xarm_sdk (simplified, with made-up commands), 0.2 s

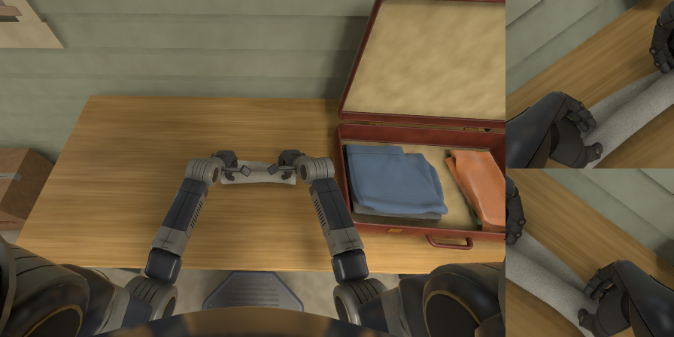R 499 -97 842, -2 14 -99, 99 11 0, 22, tips 16 30 123, 21 67 124, 4 67 125, -12 65 122, -28 67 109. L 494 78 841, -1 -14 -99, -100 9 -1, 25, tips 15 -27 125, 21 -67 125, 4 -67 125, -13 -66 122, -28 -68 110. Base. Head 1 60. Camera 100 1 1561, 50 1 -87, 2 -100 0
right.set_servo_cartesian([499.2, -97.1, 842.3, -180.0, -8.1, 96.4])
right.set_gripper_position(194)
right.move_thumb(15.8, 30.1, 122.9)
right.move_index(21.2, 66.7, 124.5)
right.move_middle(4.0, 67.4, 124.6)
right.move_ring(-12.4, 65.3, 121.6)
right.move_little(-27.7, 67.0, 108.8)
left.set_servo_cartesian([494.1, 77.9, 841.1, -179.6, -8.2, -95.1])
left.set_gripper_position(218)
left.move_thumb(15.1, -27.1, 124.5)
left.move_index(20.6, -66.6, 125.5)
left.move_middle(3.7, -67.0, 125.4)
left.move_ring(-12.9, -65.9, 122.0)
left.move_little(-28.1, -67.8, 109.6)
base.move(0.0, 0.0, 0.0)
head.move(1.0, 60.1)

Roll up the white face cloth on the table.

right.set_servo_cartesian([496.6, -97.2, 844.4, -187.2, -7.2, 97.4])
right.set_gripper_position(148)
right.move_thumb(15.2, 30.8, 122.9)
right.move_index(21.1, 66.2, 124.5)
right.move_middle(4.0, 65.8, 124.1)
right.move_ring(-12.4, 63.9, 121.6)
right.move_little(-27.6, 66.5, 108.8)
left.set_servo_cartesian([491.8, 78.1, 843.4, -172.9, -7.4, -96.1])
left.set_gripper_position(163)
left.move_thumb(15.0, -30.2, 124.0)
left.move_index(20.7, -64.1, 125.5)
left.move_middle(3.7, -64.5, 125.4)
left.move_ring(-12.9, -63.0, 122.0)
left.move_little(-28.0, -64.9, 109.5)
base.move(0.1, -0.2, 0.0)
head.move(1.1, 59.9)
